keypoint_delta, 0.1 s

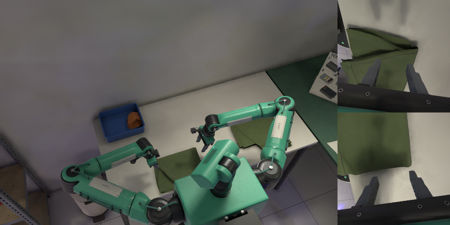R 173 1527 895, -23 97 -9, -35 0 94, 60. L -85 1527 786, 24 97 7, -28 0 96, 49. Base. Camera 1650, -1 80 60, 100 1 0

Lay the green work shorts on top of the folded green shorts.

R499499503500501501501501502 L496500507495500501502499503 B500500500
